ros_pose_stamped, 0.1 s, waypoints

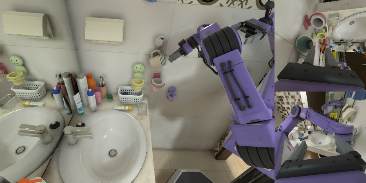R 304 -161 550, 41 86 -29, 91 -38 17, 94. L 553 -64 374, 56 33 -76, -47 88 3, 34. Camera 185 623 684, 53 -59 -61, -71 -70 7
right_pose: {position: {x: 0.3045, y: -0.1610, z: 0.5497}, orientation: {x: -0.639, y: -0.486, z: -0.530, w: 0.274}}
right_gripper: {position: 0.0940}
left_pose: {position: {x: 0.5530, y: -0.0644, z: 0.3745}, orientation: {x: -0.225, y: 0.911, z: 0.099, w: 0.331}}
left_gripper: {position: 0.0341}

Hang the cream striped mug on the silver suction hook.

right_pose: {position: {x: 0.3048, y: -0.1592, z: 0.5500}, orientation: {x: -0.639, y: -0.486, z: -0.529, w: 0.273}}
left_pose: {position: {x: 0.5205, y: -0.0336, z: 0.3788}, orientation: {x: -0.228, y: 0.913, z: 0.097, w: 0.325}}
